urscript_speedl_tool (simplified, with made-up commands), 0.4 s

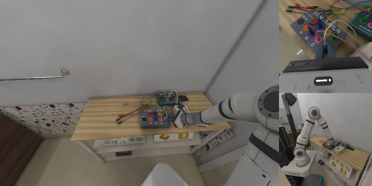R 203 590 362, -55 70 45, 63 0 78, 12. Base. Head 46 43. Camera 663, 0 68 73, 100 0 0

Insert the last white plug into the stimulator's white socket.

speedl(in_tool([0.002, 0.001, -0.033, -0.01, -0.03, 0.08]), a=5)
rq_move(196)
set_base([0.000, 0.000, 0.000])
set_head([0.00, 0.00])
